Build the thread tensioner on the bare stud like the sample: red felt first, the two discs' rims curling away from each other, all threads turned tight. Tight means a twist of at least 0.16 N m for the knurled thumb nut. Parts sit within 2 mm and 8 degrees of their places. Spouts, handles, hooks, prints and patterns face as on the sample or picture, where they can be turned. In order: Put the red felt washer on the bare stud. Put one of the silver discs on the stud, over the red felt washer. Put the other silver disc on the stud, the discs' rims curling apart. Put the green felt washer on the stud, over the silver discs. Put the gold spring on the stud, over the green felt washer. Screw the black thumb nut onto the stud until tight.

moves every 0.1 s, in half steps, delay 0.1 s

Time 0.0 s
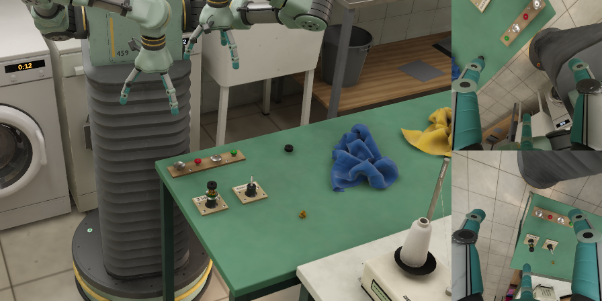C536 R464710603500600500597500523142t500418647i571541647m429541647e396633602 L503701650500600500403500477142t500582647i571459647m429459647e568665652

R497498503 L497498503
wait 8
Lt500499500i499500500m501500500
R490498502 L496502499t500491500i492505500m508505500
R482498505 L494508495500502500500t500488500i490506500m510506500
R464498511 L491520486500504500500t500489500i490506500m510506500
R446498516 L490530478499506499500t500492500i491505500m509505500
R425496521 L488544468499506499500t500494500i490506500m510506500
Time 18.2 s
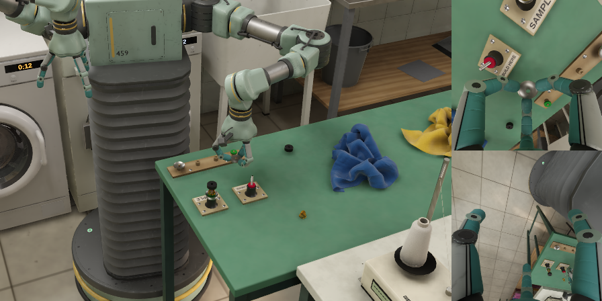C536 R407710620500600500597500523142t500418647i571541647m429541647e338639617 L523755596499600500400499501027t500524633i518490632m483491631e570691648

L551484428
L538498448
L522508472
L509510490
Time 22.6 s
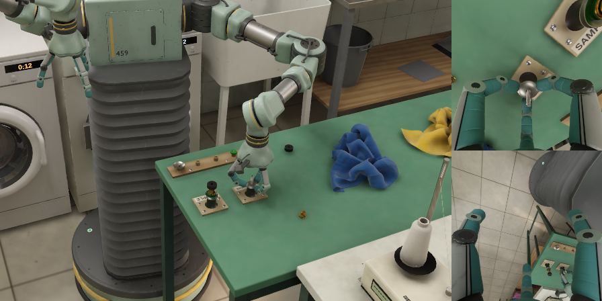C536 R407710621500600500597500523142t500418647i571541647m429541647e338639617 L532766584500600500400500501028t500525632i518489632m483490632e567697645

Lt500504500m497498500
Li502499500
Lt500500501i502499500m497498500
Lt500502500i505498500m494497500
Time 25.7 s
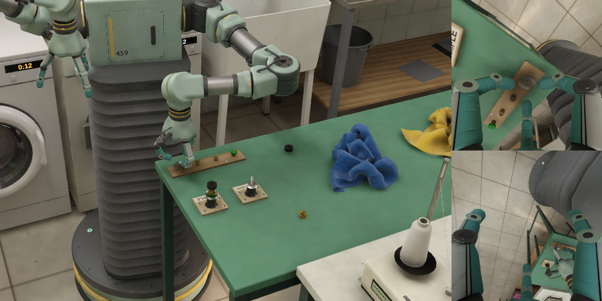C536 R407710621500600500597500523142t500418647i571541647m429541647e338639617 L480765608500600500400500501044t500530632i526485632m474485633e548702626

L501528501
L501522501
L500512503t500495500i494503500m507504500
Lt500491500i491505500m509505500
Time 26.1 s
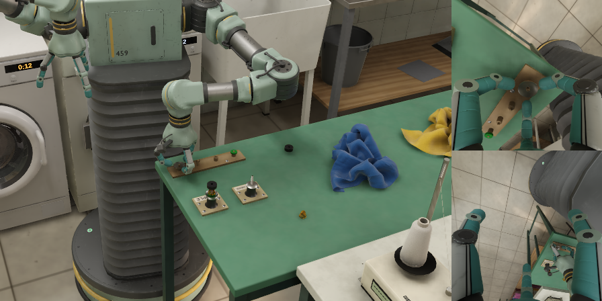C536 R407710620500600500597500523142t500418647i571541647m429541647e338639617 L481770608500600500400500501043t500530632i526485632m474485633e548704626

Lt500494500i496502500m505502500
Lt500497500i496502500m504502500
Lt500501500i499501499m502501499
Lt500499498i496503497m504503497
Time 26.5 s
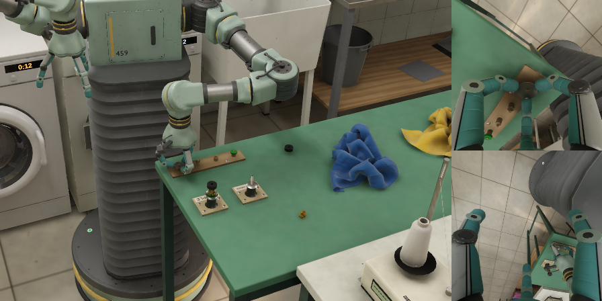C536 R406710621500600500597500523142t500418647i571541647m429541647e338639617 L480770608500600500400500501029t500524633i520488633m481489633e548705626

Lt500497497i493504495m507504495
Lt500497498i494503497m505503497
Lt500498499i496502498m503501498
Lm503501499
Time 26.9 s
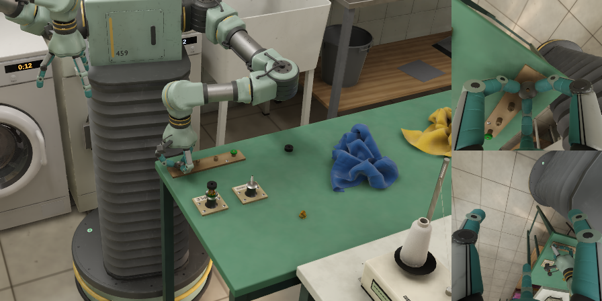C536 R407710621500600500597500523142t500418647i571541647m429541647e338639617 L480770608500600500400500501026t500523631i518490631m483491631e548705626

hold
Li497501499
hold
hold
L500498503
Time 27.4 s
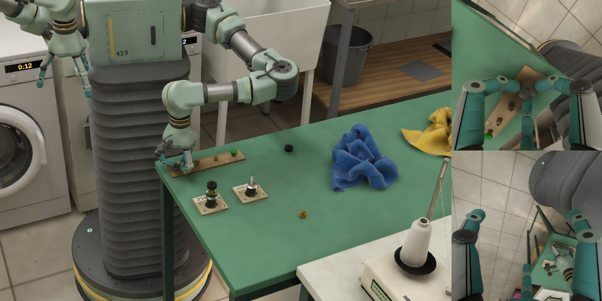C536 R407710621500600500597500523142t500418647i571541647m429541647e338639617 L480770608500600500400500501026t500523631i518490631m483491631e548705626

L500494503
L500484503
L500468503
L510456498
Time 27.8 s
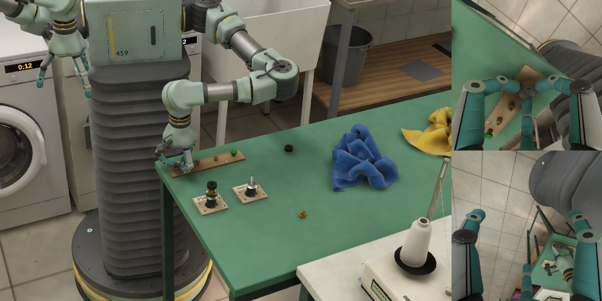C536 R407710620500600500597500523142t500418647i571541647m429541647e338639617 L481769608500600500400500501026t500523631i518490631m483491631e548703626

L529450488
L557454475
L583464464
L599472457
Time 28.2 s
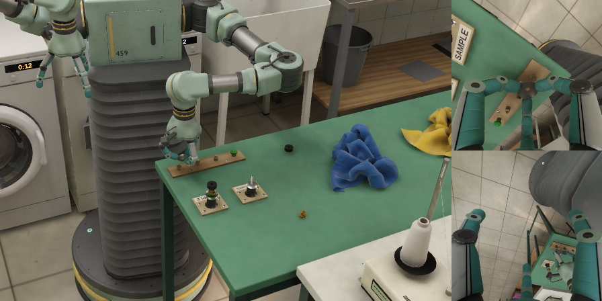C536 R406710621500600500597500523142t500418647i571541647m429541647e338639617 L487761605500600500400500501026t500523631i518490631m483491631e554696630

L608476454
L608476454
L608476454
L605476454
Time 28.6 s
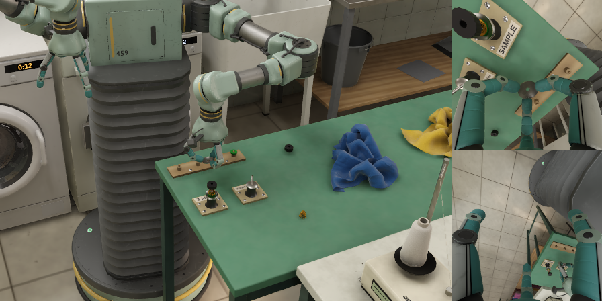C536 R407710621500600500597500523142t500418647i571541647m429541647e338639617 L504757597500600500400500501026t500523631i518490631m483491631e562692637

L605476454
L598482456
L586492464
L564504474
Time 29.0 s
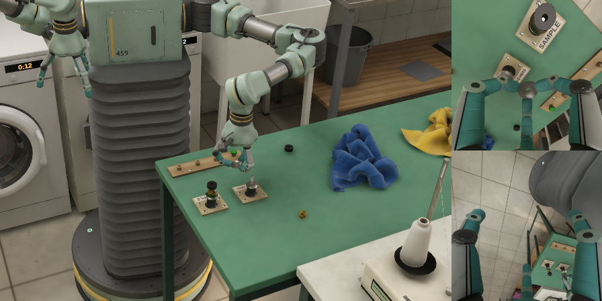C536 R407710621500600500597500523142t500418647i571541647m429541647e338639617 L523753588499600500400499501026t500523631i518490631m483491631e567688644

L536510487
L512512495
L503508500
hold
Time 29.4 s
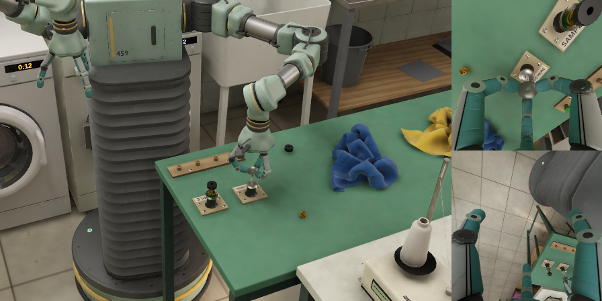C536 R407710621500600500597500523142t500418647i571541647m429541647e338639617 L532755584500600500400500501026t500523631i518490631m483491631e568689645

hold
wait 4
L497498503
L496500499
L496504499
